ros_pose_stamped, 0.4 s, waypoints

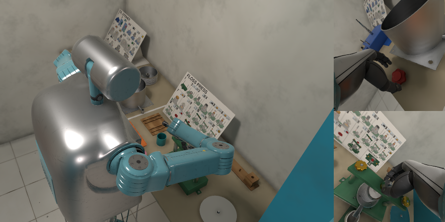R 458 -7 206, 0 0 -100, 100 -2 0, 21, tips 15 28 124, 25 63 125, 6 65 125. L 315 597 50, 1 2 -100, -38 -92 -2, 68, tips 15 -5 124, 24 -88 126, 6 -88 125. Base. Camera -200 -653 1264, 45 58 -68, 84 -53 10
right_pose: {position: {x: 0.4577, y: -0.0066, z: 0.2060}, orientation: {x: 0.713, y: 0.702, z: 0.001, w: 0.001}}
right_gripper: {position: 0.0205}
right_thumb: {thumb_x: 0.0155, thumb_y: 0.0284, thumb_z: 0.1241}
right_index: {index_x: 0.0246, index_y: 0.0626, index_z: 0.1254}
right_middle: {middle_x: 0.0059, middle_y: 0.0652, middle_z: 0.1253}
left_pose: {position: {x: 0.3146, y: 0.5966, z: 0.0497}, orientation: {x: -0.981, y: 0.195, z: -0.001, w: 0.008}}
left_gripper: {position: 0.0679}
left_thumb: {thumb_x: 0.0155, thumb_y: -0.0054, thumb_z: 0.1244}
left_index: {index_x: 0.0240, index_y: -0.0882, index_z: 0.1256}
left_middle: {middle_x: 0.0064, middle_y: -0.0884, middle_z: 0.1251}
base: {forward: 0.0000, left: 0.0000, turn_left: 0.000}

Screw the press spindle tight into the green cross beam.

right_pose: {position: {x: 0.4563, y: -0.0067, z: 0.2066}, orientation: {x: 0.728, y: 0.685, z: -0.002, w: 0.001}}
right_gripper: {position: 0.0062}
right_thumb: {thumb_x: 0.0175, thumb_y: 0.0556, thumb_z: 0.1140}
right_index: {index_x: 0.0215, index_y: 0.0492, index_z: 0.1204}
right_middle: {middle_x: 0.0060, middle_y: 0.0503, middle_z: 0.1193}
left_pose: {position: {x: 0.3140, y: 0.5962, z: 0.0499}, orientation: {x: -0.981, y: 0.195, z: -0.001, w: 0.009}}
left_thumb: {thumb_x: 0.0155, thumb_y: -0.0052, thumb_z: 0.1244}
left_index: {index_x: 0.0239, index_y: -0.0884, index_z: 0.1256}
left_middle: {middle_x: 0.0063, middle_y: -0.0886, middle_z: 0.1251}
base: {forward: 0.0003, left: -0.0002, turn_left: -0.001}
